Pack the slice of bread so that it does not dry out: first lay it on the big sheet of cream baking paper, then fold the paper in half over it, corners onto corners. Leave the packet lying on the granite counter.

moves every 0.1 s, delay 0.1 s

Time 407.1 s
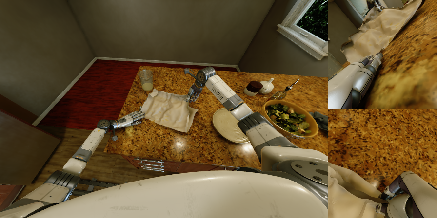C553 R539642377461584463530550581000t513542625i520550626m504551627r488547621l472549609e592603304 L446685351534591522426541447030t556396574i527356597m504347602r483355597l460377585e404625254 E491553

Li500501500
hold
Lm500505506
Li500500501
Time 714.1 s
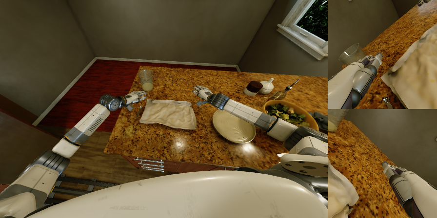C553 R560648379496597524481476595029t556604574i527642599m504654602r482644598l460622586e620591283 L456648365520597512453520414030t555396574i527357597m504346602r482355597l460377585e393611268 E491553

R478485476484495496500i500499500 L488517486500518505500
R478484474484495496500i500499500 L489517485500518505500
R478485474484494496500i500504495 L489517485500518505500
R475485475484494496500 L489517485501518505500
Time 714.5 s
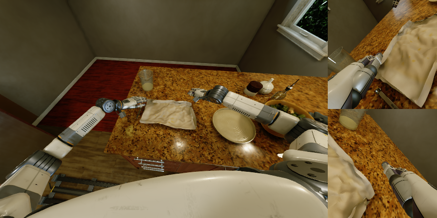C553 R551642368501600501473499596027t555604575i526638603m504654602r482645598l460622585e620587288 L451655359515599508431516429030t555396574i527357597m504346602r482355597l460377585e389608267 E491553

R471487477484494496500 L489517486501518505500
R465493482487493496500e480503525 L491515487500517505500
R461498488490491497500i500499500 L491513489500514504500
R459504495494491498500 L495508494500508502500
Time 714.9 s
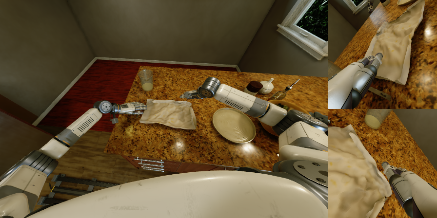C553 R537638359507598483464519591028t555604575i526640601m504654602r482645598l460623585e611588298 L447661353510599506415511448030t555396574i527357597m504346602r482355597l460377585e388607266 E491553

R459509500497492500500i501503496
R460512503500492501500
R461514505502492501500 L500500500
R461514507503492501500
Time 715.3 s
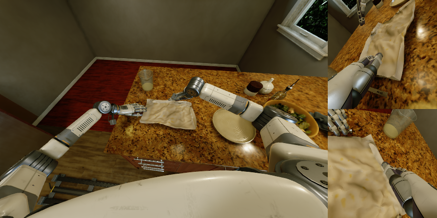C553 R520643360510598482453520586028t555604575i527640601m504654602r482645598l460623585e599594306 L446662352509599506414511450030t555396574i527357597m504346602r482355597l460377585e388607266 E491553

R462513507502493501500
R468511505502494501500i500503496
R475509504502495501500
R486505502501497501500
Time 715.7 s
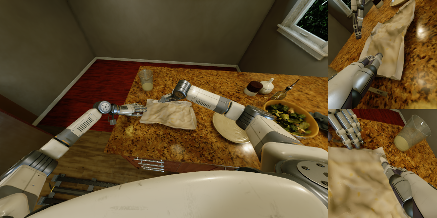C553 R506648362510598485445518581028t555604575i526640601m504654602r482645598l460623585e588598310 L446662352509599505414511450030t555396574i527357597m504346602r482355597l460377585e388607266 E491553

hold
hold
hold
R494506499501501500500 L502508498
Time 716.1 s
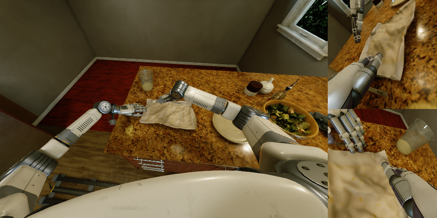C553 R505648363510598486444517581028t555604575i526640601m504654602r482645598l460623585e587599310 L446662353509599505414511450030t555396574i527357597m504346602r482355597l460377585e388607266 E491553

R486512497502502501500 L505517497
R482515495502503501500 L507521496
R483514495502504501500 L507520496
R484514495502503501500 L505518497
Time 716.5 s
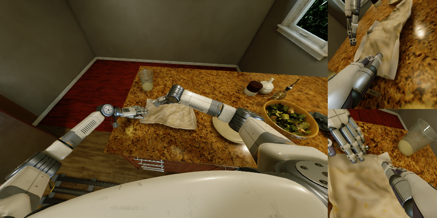C553 R499653361508599488447515584028t555604575i526640601m504654602r482645598l460623585e582603309 L449670351510599505414511450030t555396574i527357597m504346602r482355597l460377585e391610265 E491553

R485513496502503502500 L502514499
R491508498 L501511500
R497503499 L501511499
L501511500
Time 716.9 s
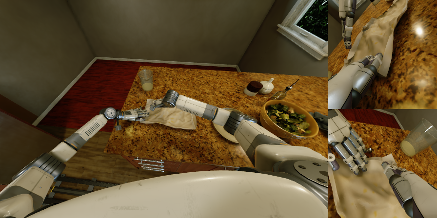C553 R495657360506599489449512585028t555604575i526640601m504654602r482645598l460623585e579605308 L450675351509599505414511450030t555396574i527357597m504346602r482355597l460377585e393612265 E491553

L500511500
hold
L500503500
Lm500502503
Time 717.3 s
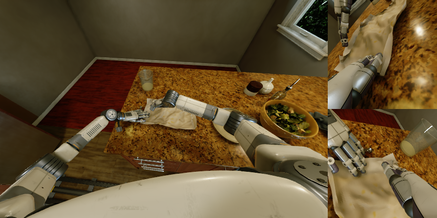C553 R495657360506599489449512585028t555604575i526640601m504654602r482645598l460623585e579605308 L450678351510599506414512450031t555396574i527356597m504345600r482355597l460377585e394613265 E491553

L500502500m500503503
Lm500503504
Lm500504504
hold
Lm500504505
hold
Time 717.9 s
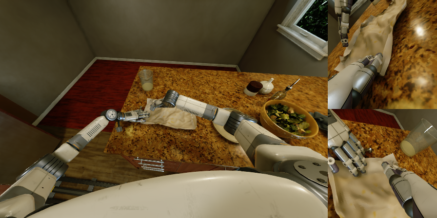C553 R495657360506599489449512585028t555604575i526640601m504654602r482645598l460623585e579605308 L450678351510599506414512450031t555396574i527356597m505345600r482355597l460377585e394613265 E491553

Lm499504505
Lm499504504
R498505500e498499502 Lm499505505
R494514500500501500500
R491520500500502500500
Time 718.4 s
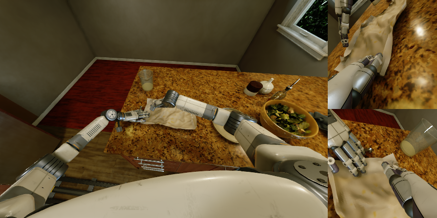C553 R494658360506599489449512585028t555604575i526640601m504654602r482645598l460623585e578606309 L450678351511599506414512450030t555396574i527357597m504346601r482355597l460377585e394613265 E491553

R490523499500502500500 Lm500505506
R493520501500502500500
R495516503
R497511507501501500500 Lm500506506
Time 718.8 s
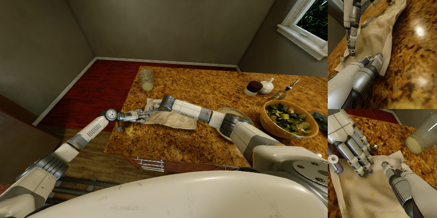C553 R491667360506599489452512587028t555604575i526640601m504654602r482645598l460623585e574609307 L450678351511599506414512450030t555396574i527357597m504346601r482355597l460377585e394613265 E491553

R497508509501501500500
R497505511501501500500
R497503512502502501500
R497502512502502501500
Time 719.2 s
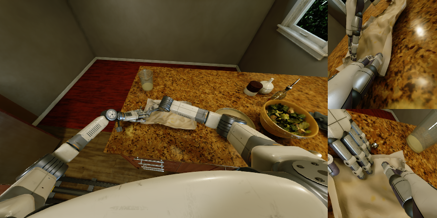C553 R489670364505599490453511588028t555604575i526640601m504654602r482645598l460623585e571609308 L450677351511599507414512450030t555396574i527357597m504346601r482355597l460377585e394613265 E491553

R497502512502502501500 Lm500506506
R497501513
R497502512502501501500 Lm500506507
R497502512502502501500 Lm500507507
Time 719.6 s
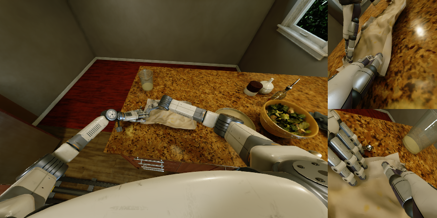C553 R488670369504600493455508589028t555604575i526640601m505654602r482645598l460623585e568609309 L450677351511599507414513450030t555396574i527357597m504347601r482355597l460377585e394613265 E491553

R497503512502502501500 Lm500506507
R497502512502502501500
R497503512502502501500
R497502509502501501500
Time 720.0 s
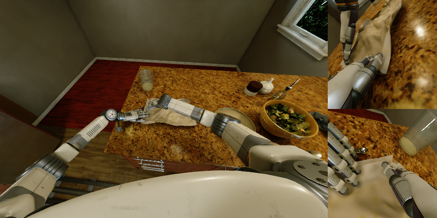C553 R487671374502600496458505590028t555604575i526640601m505653602r482644598l460623585e565609309 L450677351511599507414513450030t555396574i527357597m504347602r482355597l460377585e394613265 E491553

R499501505
hold
hold
hold
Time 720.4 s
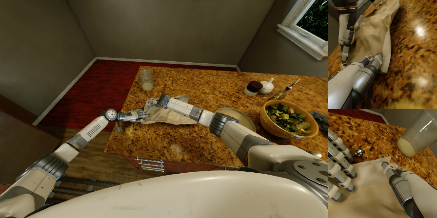C553 R486672376501600497458503591028t555604575i526641601m505653602r482644598l460623585e564609309 L450677351511599507414513450030t555396574i527357597m504347602r482355597l460377585e394613265 E491553

hold
hold
hold
Rm499500500
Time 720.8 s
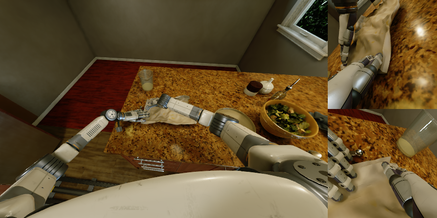C553 R486672376501600497458503591028t555604575i526641601m505653602r482644598l460623585e564609309 L450677351511599507414513450030t555396574i527357597m504347602r482355597l460377585e394613265 E491553

hold
Lm501505506
R500501501
Lm501505505
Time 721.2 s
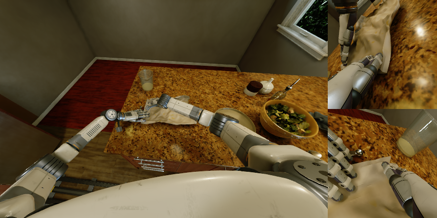C553 R486672376501600497458503591028t555604575i526641601m504654602r482644598l460623585e564609309 L450677351511599507414513450030t555396574i527357597m504346602r482355597l460377585e394613265 E491553

Rm501500500 Lm501504504
hold
Lm500506506
hold
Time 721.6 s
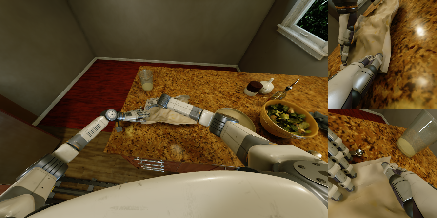C553 R486672376501600497458503591028t555604575i526641601m504654602r482645598l460623585e564609309 L450677351511599507414513450030t555396574i527357597m505346602r482355597l460377585e394613265 E491553

Rm500499501
R498502503501501501500
R496504507503502501500
R494505508503502501500
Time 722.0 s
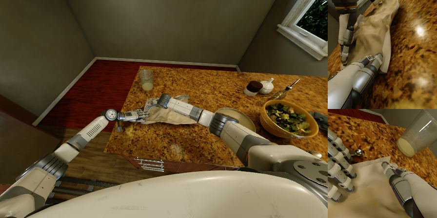C553 R486672377500600498459502591028t555604575i526641601m504653602r482644598l460623585e563610309 L450677351511599507414513450030t555396574i527357597m504347602r482355597l460377585e394613265 E491553

R494505509504502502500
R495505509504502502500
R495505509504502502500m500501500
R495505507504502501500i500499500e494500500
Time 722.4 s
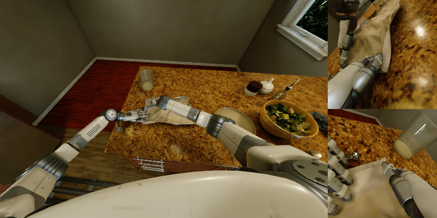C553 R484674381498600504462495592028t555604575i526641601m504653602r482645598l460623585e560611308 L450677351511599507414513450030t555396574i527357597m504347602r482355597l460377585e394613265 E491553

R497507504503501501500i500503496 Lm501505506
R499507502502500501500m500500499
R499508501502500501500i501505493m500501498
R500502500500500500500i501504494m500499500
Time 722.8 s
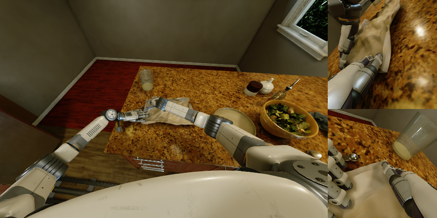C553 R482677383496600509463491592028t555604575i526641600m504654602r482645597l460623585e559612308 L450677351511599507414513450030t555396574i527357597m505346602r482355597l460377585e394613265 E491553

R500495500498500499500i501501498m500499501 Lm501505505
R500489501496500499500i501501498
R500485501496500498500i500500499 Lm500505505
R500483500496500498500i500499500
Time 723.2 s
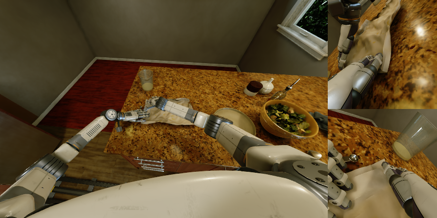C553 R482674382497600506463494593028t555604575i527640601m504653602r482645597l460623585e559610309 L450677351511599507414513450030t555396574i527357597m505347602r482355597l460377585e394613265 E491553

R501483499496500498500i500503496
R506481499495498498500
R512479496494497498500
R519476494494496497500
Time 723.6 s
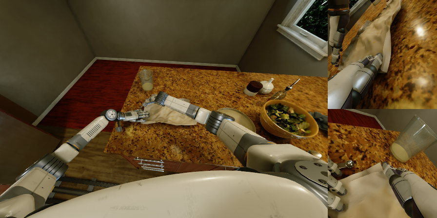C553 R484666381500600499461501592027t555604575i526640601m504653602r482645597l460623585e562607312 L450677351511599507414513450030t555396574i527357597m504346602r482355597l460377585e394613265 E491553

R523473492494494497500
R524471491494494497500e527483507
R524472491493494497500 Lm500506506
R522475492494494497500
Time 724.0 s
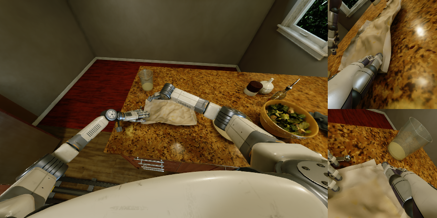C553 R494654377505600491454510588028t556604575i526640601m504653602r482645597l460623585e573600315 L450677351511599507414513450030t555396574i527357597m504347602r482355597l460377585e394613265 E491553

R519478494495495498500
R512486496496497498500
R505494499
hold
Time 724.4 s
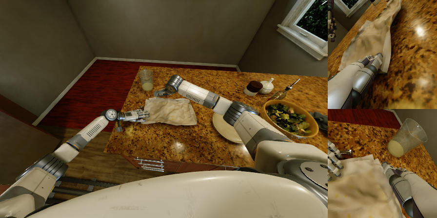C553 R501646375509599486449517585028t556604575i526640601m504653602r482645597l460623585e578597315 L450677351511599507414513450030t555396574i527357597m504347602r482355597l460377585e394613265 E491553

Lm501506506
hold
Lm500506507
hold
R499501501
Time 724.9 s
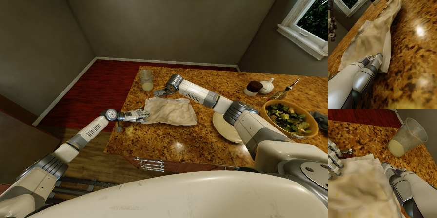C553 R501646375509598485450517585028t555604575i526640601m504653602r482645597l460623585e578597315 L450677351511599507414513450030t555396574i527357597m504347602r482355597l460377585e394613265 E491553

hold
hold
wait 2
L499495499498500503500
L498487499
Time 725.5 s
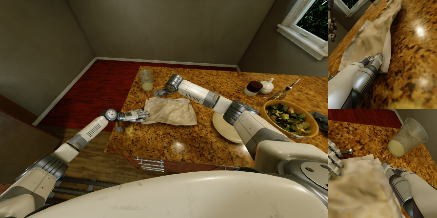C553 R501647375509598485450517585028t555604575i526640601m504653602r482645597l460623585e578597315 L450677351511599507414513450030t555396574i527357597m504347602r482355597l460377585e393612265 E491553

L498482500498500503500m501504504
L498481501m500498498
L498480502498499502500m500495495
L497480505498497502500m500495495
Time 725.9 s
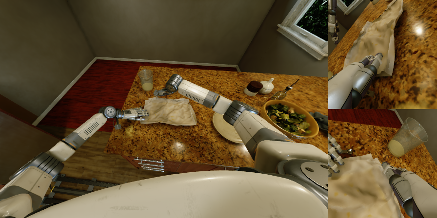C553 R501647375509598485450517585028t555604575i526640601m504653602r482645597l460623585e578597315 L449670351507600504414509450028t555396574i527357597m505351606r482355597l460377585e390609266 E491553

L495480512497492503500
L493480518496487504500
L492480523496484504500m500500499
L492482524496484504500e503489517
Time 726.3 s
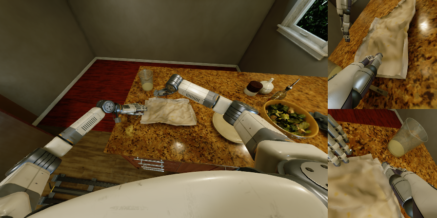C553 R501647375509598485450517585028t555604575i526640601m504653602r482645597l460623585e578597315 L446661356502600500422502438030t555396574i527357597m505347603r482355597l460377585e390605271 E491553

L491483524496484504500e504488518
L491483524496483504500
L491482524496483504500
L491483523496483504500
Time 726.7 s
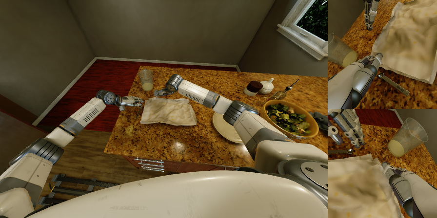C553 R501647375509598485450517585028t556604575i526640601m504653602r482645597l460623585e578597315 L442654366497600494439493421030t555396574i527357597m505347602r482355597l460377585e393601279 E491553

L492484522496485504500
L494487518497487503500
L496492511498492502500
hold
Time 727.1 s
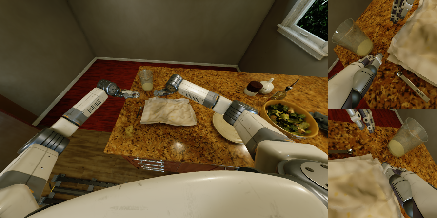C553 R501647375509598485450517585028t556604575i526640601m504653602r482645597l460623585e578597315 L439648374495599488458486410030t555396574i527357597m505347602r482355597l460377585e396598285 E491553

hold
L500500499
hold
hold
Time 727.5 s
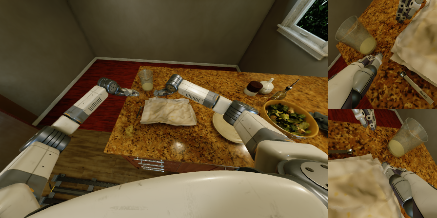C553 R501647375509598485450517585028t555604575i526640601m504653602r482645597l460623585e578597315 L439647375494599487458486410030t555396574i527357597m505347602r482355597l460377585e397597285 E491553

R513500500500502500500
R527499499499505500500
R539498498499507500500
R544497498499508500500
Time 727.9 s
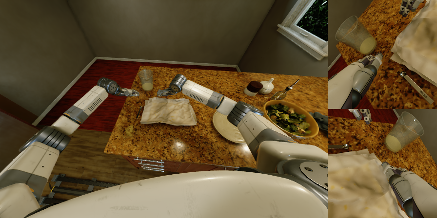C553 R510646374508598484455518587028t556604575i526640601m504653602r482645597l460623585e585596312 L439647375494599487458486410030t555396574i527357597m505347602r482355597l460377585e397597285 E491553

R547498499498508500500
R546498499498508499500
R546498499498508499500
R545498499498508499500e529489486
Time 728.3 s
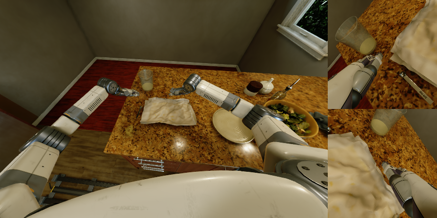C553 R530645373507598481466520592028t556604575i526640601m504653602r482645597l460623585e598594306 L439647375494599487458486410030t555396574i527357597m505347602r482355597l460377585e397598285 E491553

R546497499498508499500
R546498498499508499500
R547498498499509500500
R545498498498508500500
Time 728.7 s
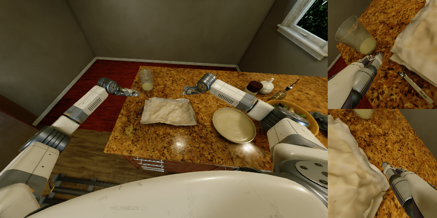C553 R550644373505597478478522595028t556604575i526640601m504653602r482645597l460623585e610589299 L439647375494599487458486410030t555396574i527357597m505347602r482355597l460377585e396597285 E491553

R537498499498507499500
R528499499499505499500
R515499500
R505500500500501500500
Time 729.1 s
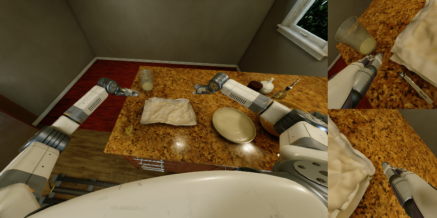C553 R562643372504597476485524596028t556604575i526640601m504653602r482645597l460623585e615586295 L439647375494599487458486410030t555396574i527357597m505347602r482355597l460377585e396597285 E491553

R500500500
hold
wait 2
R497510501505497501500 L511504500501498500500
R494520502511494503500 L523508500502496499500
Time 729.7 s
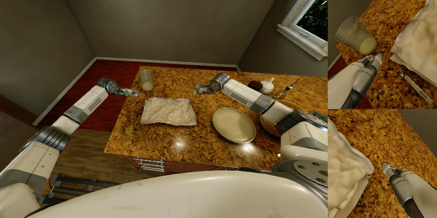C553 R562644372503597477485523596028t556604574i526640601m504653602r482645597l460623585e615587294 L439647375494599487459486410030t555396574i527357597m505347602r482355597l460377585e397598285 E491553

R494526501514493504500 L530510500502495499500
R494527502516493505500 L531509500502495500500
R493529502516492505500 L532510499502494500500
R492529502516492505500 L531511499502494499500
